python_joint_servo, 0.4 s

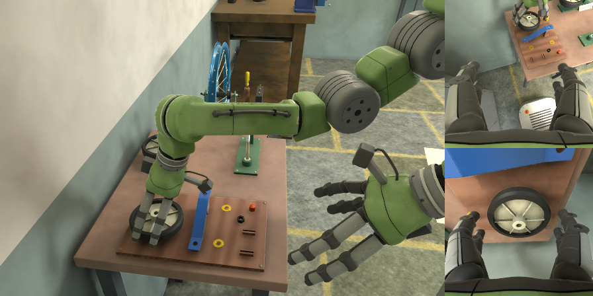R joints -22 30 14 54 23 -98 -37, 651 -1 812, 30 -1 -95, 2 100 0, 126, tips 18 -74 146, 18 74 146, -18 74 146, -18 -74 146. L joints -14 -64 33 143 22 -78 108, 342 134 957, 69 -17 -70, -28 -96 -5, 126, tips 18 74 147, 18 -74 147, -18 -74 147, -18 74 147. Torso joints 706. Base. Camera 420 490 1333, 14 -82 -56, -99 -17 -1
right.servo_j([-0.381, 0.517, 0.240, 0.945, 0.396, -1.702, -0.647])
right.gripper.move(0.126)
right.move_thumb(0.018, -0.074, 0.146)
right.move_index(0.018, 0.074, 0.146)
right.move_middle(-0.018, 0.074, 0.146)
right.move_ring(-0.018, -0.074, 0.146)
left.servo_j([-0.239, -1.124, 0.575, 2.490, 0.385, -1.356, 1.884])
left.gripper.move(0.126)
left.move_thumb(0.018, 0.074, 0.147)
left.move_index(0.018, -0.074, 0.147)
left.move_middle(-0.018, -0.074, 0.147)
left.move_ring(-0.018, 0.074, 0.147)
torso.move(0.706)
base.move(0.000, 0.000, 0.000)

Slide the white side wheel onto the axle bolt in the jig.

right.servo_j([-0.378, 0.542, 0.199, 0.902, 0.360, -1.620, -0.678])
right.gripper.move(0.104)
right.move_thumb(0.018, -0.061, 0.147)
right.move_index(0.018, 0.062, 0.147)
right.move_middle(-0.018, 0.060, 0.147)
right.move_ring(-0.018, -0.060, 0.147)
left.servo_j([-0.240, -1.125, 0.575, 2.491, 0.384, -1.354, 1.883])
